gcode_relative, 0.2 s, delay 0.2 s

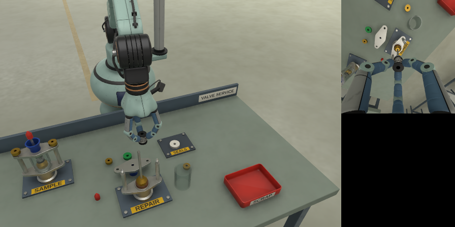R 591 -101 1069, 1 0 -100, 100 -2 1, 21, tips 0 -19 146, 16 9 145, -15 9 145. Base. Camera 1126 -243 1566, -73 31 -61, 40 92 0

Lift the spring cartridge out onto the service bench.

G91 G1 X-12.9 Y23.6 Z-36.2 A0.0 B0.0 C0.0 S5.6
